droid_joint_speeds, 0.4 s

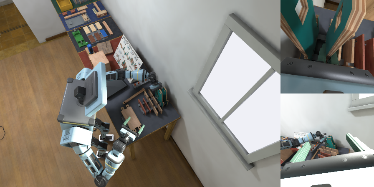R joints 55 45 -16 133 -100 49 1, 437 -122 459, 50 86 -7, 86 -50 4, 110. L joints 64 36 -35 59 -95 70 -61, 636 301 105, 33 -59 -73, -88 -48 0, 9. Torso joints 484. Base. Camera 487 -617 1791, -2 48 -87, 100 3 0

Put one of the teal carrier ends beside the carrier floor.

[0.00, 0.00, 0.00, 0.00, 0.00, 0.00, 0.00, 0.00, -0.08, 0.06, 0.00, 0.18, 0.00, -0.02, 0.10, 1.00, 0.000, 0.000, 0.000, 0.000]
